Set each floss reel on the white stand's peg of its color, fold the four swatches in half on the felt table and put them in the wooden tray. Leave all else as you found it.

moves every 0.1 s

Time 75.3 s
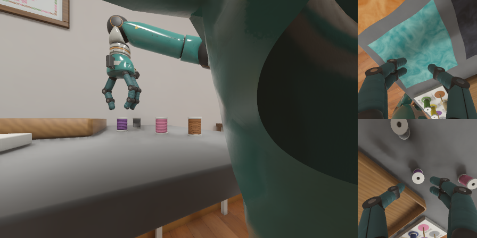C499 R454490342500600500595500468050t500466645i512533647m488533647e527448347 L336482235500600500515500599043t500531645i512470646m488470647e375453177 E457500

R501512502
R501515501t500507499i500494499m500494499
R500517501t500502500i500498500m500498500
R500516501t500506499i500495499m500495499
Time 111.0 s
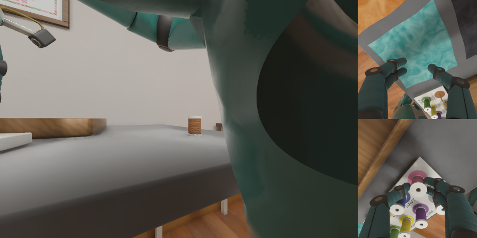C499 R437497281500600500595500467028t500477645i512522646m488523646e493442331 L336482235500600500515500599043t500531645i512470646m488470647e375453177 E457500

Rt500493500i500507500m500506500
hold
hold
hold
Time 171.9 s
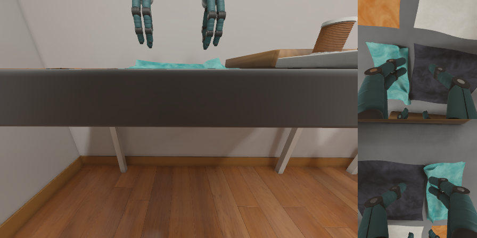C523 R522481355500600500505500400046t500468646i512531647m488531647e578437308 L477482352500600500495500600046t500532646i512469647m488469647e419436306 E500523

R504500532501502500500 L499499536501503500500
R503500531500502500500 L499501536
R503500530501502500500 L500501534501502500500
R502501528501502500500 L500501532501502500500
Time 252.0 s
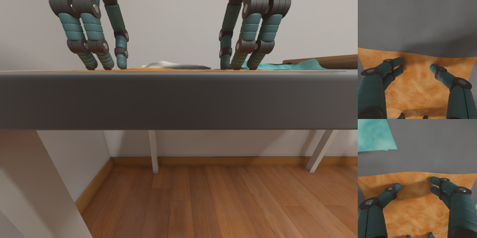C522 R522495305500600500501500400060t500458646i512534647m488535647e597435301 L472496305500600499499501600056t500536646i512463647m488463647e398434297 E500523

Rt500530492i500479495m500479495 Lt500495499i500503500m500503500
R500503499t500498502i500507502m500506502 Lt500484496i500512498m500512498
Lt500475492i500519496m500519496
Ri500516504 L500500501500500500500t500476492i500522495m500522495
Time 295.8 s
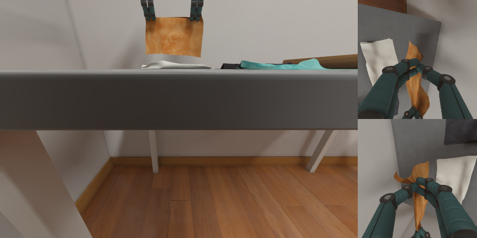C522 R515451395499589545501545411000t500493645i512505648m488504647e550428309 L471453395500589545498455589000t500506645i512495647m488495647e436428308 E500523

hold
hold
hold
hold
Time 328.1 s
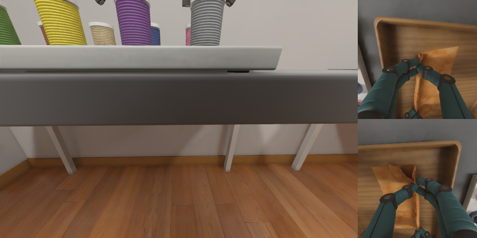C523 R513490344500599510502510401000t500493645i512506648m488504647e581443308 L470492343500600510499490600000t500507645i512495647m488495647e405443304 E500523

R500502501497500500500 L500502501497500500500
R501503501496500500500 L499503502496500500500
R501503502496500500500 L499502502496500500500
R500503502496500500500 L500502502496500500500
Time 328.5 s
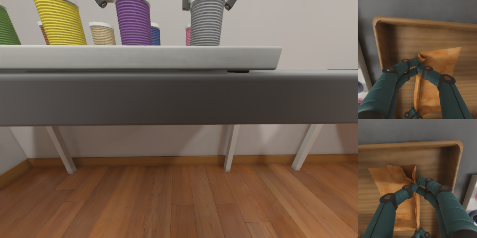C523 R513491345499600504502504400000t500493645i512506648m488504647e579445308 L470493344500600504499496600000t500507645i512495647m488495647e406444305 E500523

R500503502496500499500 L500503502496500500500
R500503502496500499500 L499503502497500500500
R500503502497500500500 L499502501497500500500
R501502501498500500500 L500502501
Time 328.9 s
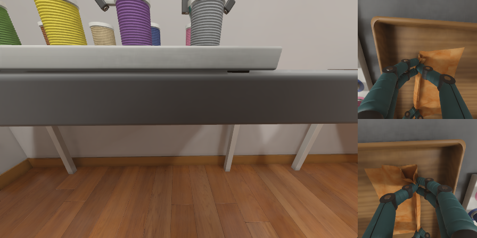C523 R513493345500600500502500400000t500493645i512506648m488504647e577446309 L470494344500600500499500600000t500507645i512495647m488495647e407445306 E500523

L500501501499500500500
R500500500
hold
L499501500
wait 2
R500501500
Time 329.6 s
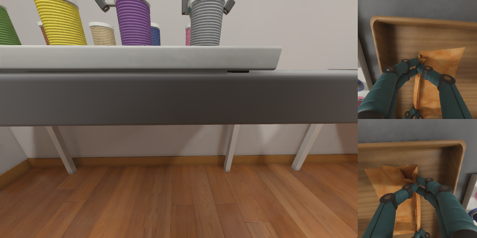C523 R513493345500600499502499400000t500493645i512506648m488504647e577446309 L470494344500600499499501600000t500507645i512495647m488495647e408445306 E500523

R500502500 L499501500
hold
R500502499 L500502500
hold
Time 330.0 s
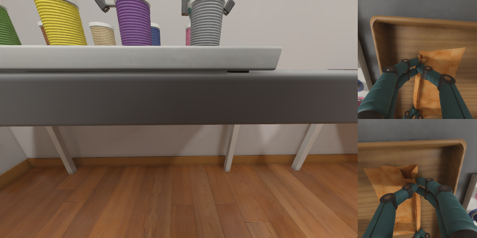C523 R513493345500600499502499400000t500493645i512506648m488504647e577446309 L471495344500600499499501600000t500507645i512495647m488495646e408445306 E500523

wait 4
R500501501t500519490i500483491m500485492 Lt500482490i500516492m500515492
R500501502t500507495i500494495m500496496 L499500501t500493495i500504496m500504496
R500501502t500489499i500511498m500513499 Lt500511500i500488500m500487500
R500501503t500479501i500520499m500522500 L499501502t500521501i500479500m500479500
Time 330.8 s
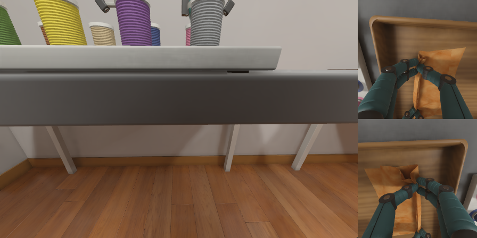C523 R513493346500600499502499400000t500492644i512507646m488506646e577446309 L470495344500600499499501600000t500508643i512494645m488493645e408445306 E500523

R500501503t500477502i500522501m500523501 Lt500523502i500478501m500478501
R500500503t500487501i500514501m500514501 L501500501t500513501i500486501m500487501
L501499501i500494500
R500500502i500501500m500501500 Lm500499500
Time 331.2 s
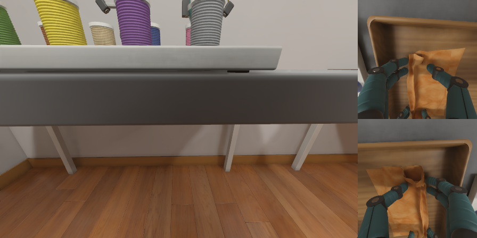C523 R513494347500600499502499400038t500472645i512527647m488527647e577446309 L470495345500600499499501600038t500528646i512473647m488473647e408446306 E500523

R499500503 L500500501
R499501503 L500501502
R500501503 L500502502
R500502503 L500502501
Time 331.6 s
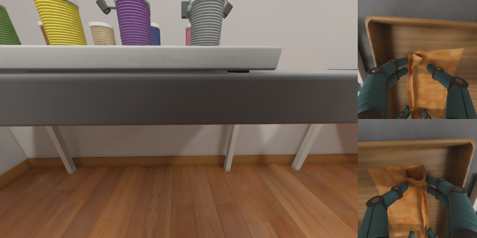C523 R513494348500600499502499400038t500472645i512527647m488527647e576447310 L470495345500600499499501600039t500528646i512473647m488473647e408446306 E500523

R500502503 L500501501
L500501501
R500501502 L500501501
L500501501
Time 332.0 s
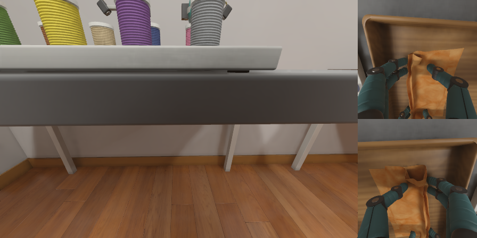C523 R513494349500600499502499400038t500472645i512527647m488527647e575447310 L470496346500600499499501600039t500528646i512473647m488473647e408446306 E500523

hold
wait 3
R500501500 L500501500
R500502500 L500502500
hold
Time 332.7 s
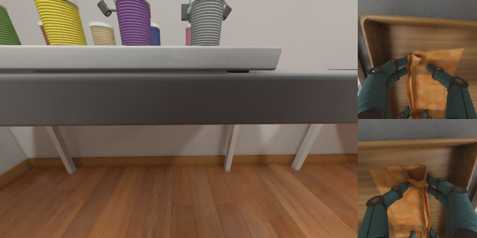C523 R513495349500600499502499400038t500472645i512527647m488527647e575447310 L470496346500600499499501600039t500528646i512473647m488473647e408446306 E500523

R500503500t500500501 L500501500
L500502500
R500502500
L500502500
hold
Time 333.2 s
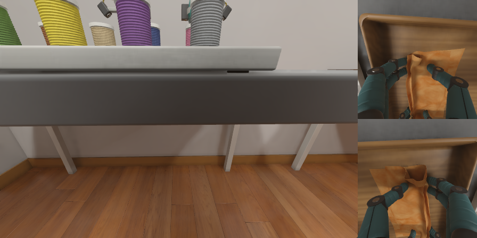C523 R513495349500600499502499400038t500473646i512527647m488527647e575447310 L470497346500600499499501600039t500529645i512473647m488473647e408447306 E500523

Rt500499500 Lt500499500
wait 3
Rt500494501i500504500m500504500 Lt500504500i500496500m500495500
R500502502t500484500i500512500m500512500 L500501501t500514500i500488500m500487500
R500502503t500473499i500519500m500519500 L500501503t500518500i500487500m500487500
R500502504t500473498 L500502504t500517500
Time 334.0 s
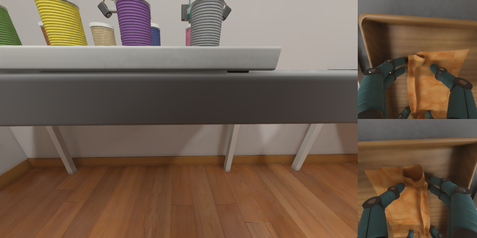C523 R513495350500600499502499400061t500459646i512537647m488537647e575447310 L470497347500600499499501600058t500539645i512464647m488463647e408447307 E500523

R500502504t500480498 L500502503t500511499
R500502504 L500501503
R500502504i500502500m500502500 L500501503
R500501505t500501500 L500501503t500498500
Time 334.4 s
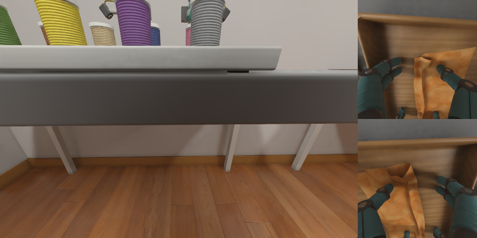C523 R513495351500600499502499400089t500441644i512547647m488547647e574447310 L470497348500600499499501600073t500549645i512459647m488459647e409447307 E500523

R500502505t500503501 L500501503t500494501
R500502504t500505501 L500502503t500493501
R500502504t500506502 L500502503t500494501
R500502505t500507501 L500502503t500494500
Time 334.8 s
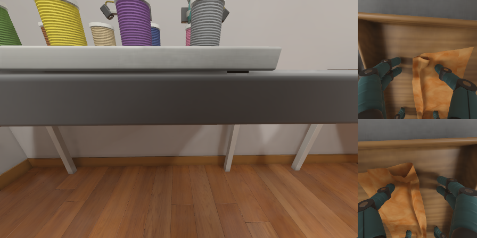C523 R513495353500600499502499400088t500444644i512548647m488548647e573448311 L470497349500600499499501600069t500545645i512459647m488459647e410447307 E500523

R500502505t500507501m500498500 L500502502t500495500
Rt500506501m500499500 L500502501
Rt500505501i500499500m500499500
Rt500506500i500495500m500495500
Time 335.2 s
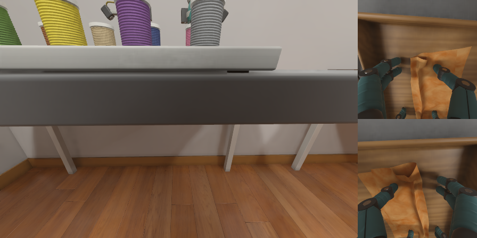C523 R513495354500600499502499400080t500451646i512548647m488547647e572447311 L470497350500600500499500600066t500542645i512459647m488459647e410447307 E500523

Rt500512500i500490500m500490500
Rt500517499i500487499m500487499
Rt500511499i500490499m500490499
Rt500509499i500492499m500492499 Lt500498501
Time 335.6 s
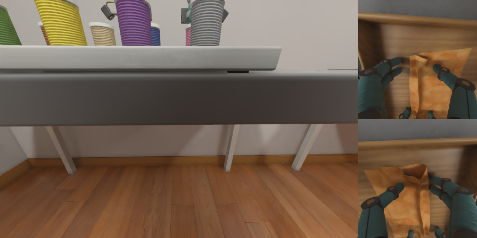C523 R513495354500600500502500400055t500464645i512535646m488535646e572447311 L470497350500600500499500600066t500542645i512459647m488459647e410447307 E500523

Rt500487501i500511501m500511501
Rt500484501m500513501
Rt500482500
Rt500488499i500507500m500507500
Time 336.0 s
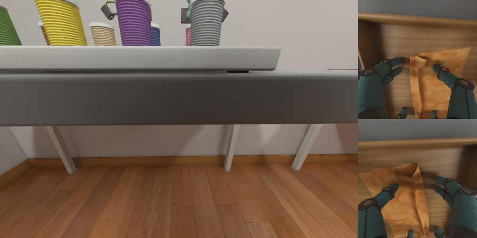C523 R513495354500600499502499400079t500449645i512545647m488546647e572447311 L470497350500600500499500600065t500541646i512459647m488459647e410447307 E500523

Rm500503499 Lt500499500
Ri500505500m500501500
Rt500499500i500504499 Lt500499499
Rt500501500
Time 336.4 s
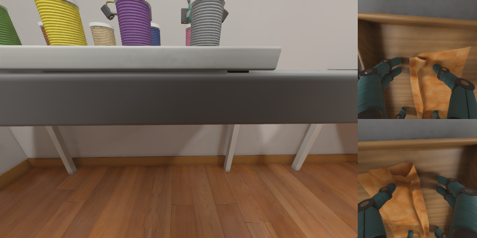C523 R513495354500600499502499400086t500446645i512549646m488547647e572448311 L470497350500600500499500600065t500541646i512459647m488459647e410447307 E500523

Rt500502501
R500501500t500509501i500493500m500493500 L500501500t500493500i500507500m500507500
R500498500t500515501i500487501m500488500 L500498500t500488500i500512500m500512500
R500494500i500487501m500488500 L500494500t500488500i500512500m500512500
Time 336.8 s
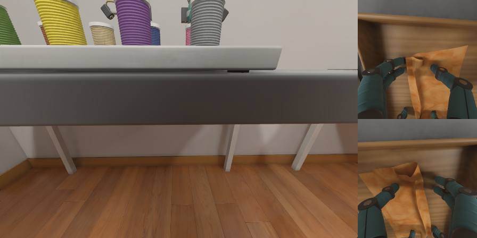C523 R513494354500600499502499400068t500456646i512542647m488540647e572447311 L470496350500600499499501600050t500533645i512466647m488467647e410447307 E500523

R500490500t500509500i500488500m500488500 L500489500t500498500i500502500m500502500
R500486500i500488500m500489500 L500485500t500492499i500507499m500507499
R500483502500499500500t500509500i500495500m500495500 L499483501500499500500t500499500i500501500m500501500
R500482506500498500500t500511500i500495500m500496500 L498483504500498500500t500492498i500507499m500507499
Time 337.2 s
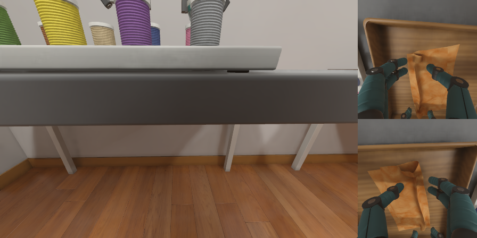C523 R513488355500600499503499400048t500465646i512531647m488529647e571445310 L470490350500600499498501600039t500528645i512472646m488472646e411444307 E500523

R501486512500498500500t500504499i500497499m500496499 L497486509500498500500t500500501i500501500m500501500
R502492516500498500500t500502500i500498500m500498500 L496491515500497500500t500496499i500503499m500504499
R502497519501498500500t500505499i500497500m500497500 L495496518500497500500t500503501i500499500m500499500
R502500520501497500500t500514497i500492498m500492498 L494499518500498500500i500499501
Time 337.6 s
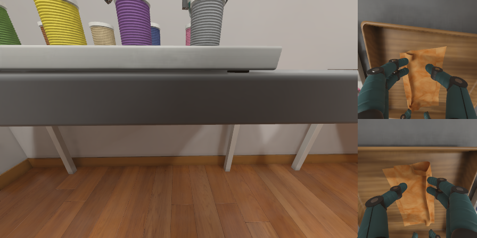C523 R514485362500600499506499400038t500472645i512527646m488526646e566443311 L468486357500600499494501600035t500526645i512474646m488474646e414443308 E500523

R503500521500497500500t500501500i500499500m500499500 L494500518500498500500i500499501m500498501
R503501521500498500500t500497501m500502501 L494501519500497500500
R502502520501498500500 L494503519500497500500
R502504518501497500500 L495505517501498500500
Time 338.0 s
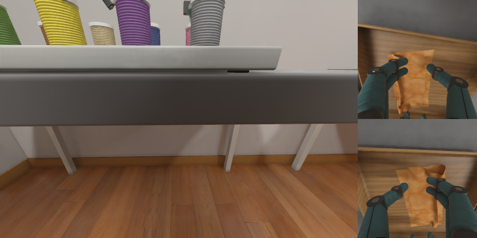C523 R515485371499600499510499401037t500472645i512526646m488526647e558444311 L466487365500600499490501599038t500528645i512473647m488473647e418443309 E500523

R501507513 L497508512501498500500
R501509509501499499500 L498509508500498500500
R501509505501499499500 L499509504
R500507501500499500500 L499507501500499500500
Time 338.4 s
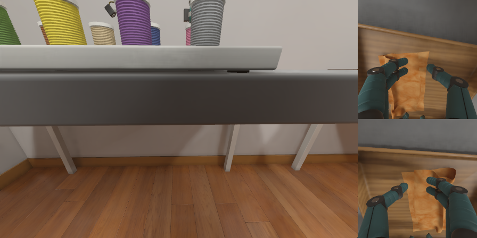C523 R516489374500600499512499401038t500472646i512527646m488526647e553445312 L465490368500600499488501599038t500528645i512473647m488473647e420445310 E500523

hold
hold
hold
R500502501 L501501499
R500504501 L501503497
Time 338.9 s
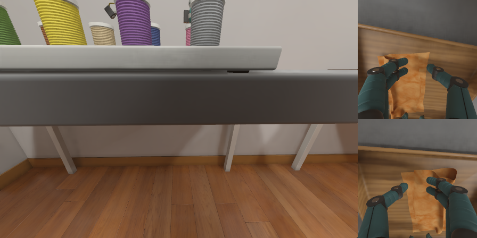C523 R516489374500600499512499401038t500472646i512527646m488526647e554446312 L465491367500600499487501599038t500528645i512473647m488473647e420446310 E500523

R500507500 L500506496
R500508499 L500508496
R500508500 L501509498
R500508500 L500508499
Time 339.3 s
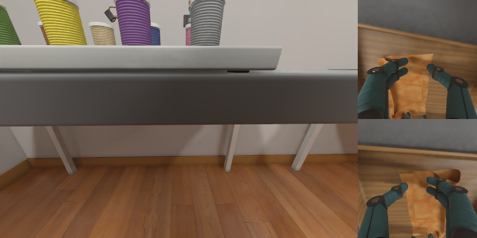C523 R516493374500600499512499401038t500472646i512527646m488526647e555448312 L465494366500600499487501599038t500528645i512473647m488473647e418447310 E500523

R500506500 L500507499
R500504500 L500505500
hold
hold
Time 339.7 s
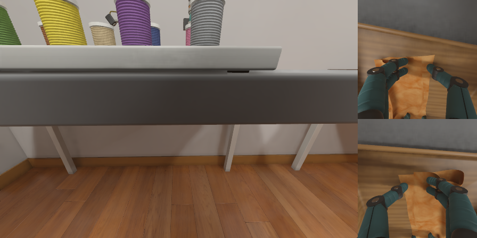C523 R516494374500600499512499401038t500472646i512527646m488526647e555449312 L465496366500600499487501599038t500528645i512473647m488473647e417448310 E500523

Rm500501500 L500500500
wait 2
R500501500
Rm500501499 L500501500
hold
Rm500502500 L500501500
R500502500m500501500 L500502500
hold
R500501501499500500500m500500501 L500501500
Rt500501500
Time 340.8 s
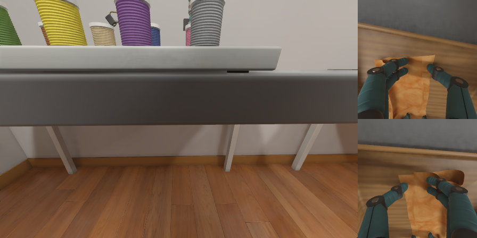C523 R516495374500600499512499401038t500472645i512526646m488527646e555449313 L465497366500600499487501599038t500528645i512473647m488473647e417448310 E500523

Ri500501501
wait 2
R500501500
Rt500505500i500495500m500494500 L500501501t500495500i500505500m500505500
R500501502 L500501502
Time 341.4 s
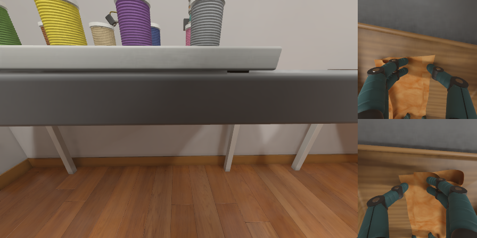C523 R516495374500600498512498401037t500473645i512526647m488527647e555449312 L465497366500600499487501599038t500528645i512473647m488473647e417448310 E500523

R500502503t500505500i500494500m500494500 L499501503t500495500i500505500m500505500
R499502503t500505500i500494500m500494500 L499501503t500495500i500505500m500505500
R499501503t500508497i500494498m500494498 L500501503t500493498i500506499m500506499
R500501504t500516494i500488496m500487496 L500501503t500485494i500512496m500512496
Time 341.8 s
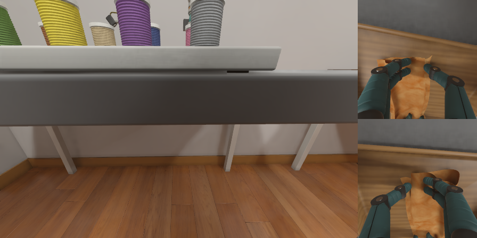C523 R516495375500600498512498401022t500481645i512519646m488519646e553449312 L465497367500600499487501599023t500520645i512480646m488480646e418449310 E500523

R500501504t500519493i500485495m500485495 Lt500481492i500515495m500516495
R499501503t500512496i500490497m500490497 L500500502t500488496i500510497m500511497
Rt500503500i500496500m500496500 L500500502t500511505i500492503m500493503
R500500500t500499502i500499501m500499501 L500500500t500516507i500488504m500489504
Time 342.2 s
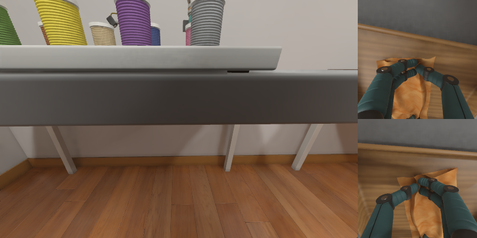C523 R515495376500600498512498401000t500494640i512509643m488510643e551449312 L465497368500600499487501599000t500505639i512492643m488492643e419449311 E500523

Rm500498500 Lt500514505m500490503
Rt500501501i500497500m500498500 Lt500506502
Rt500502500m500497500 Li500499501
Rt500503499i500497499 Lt500503501
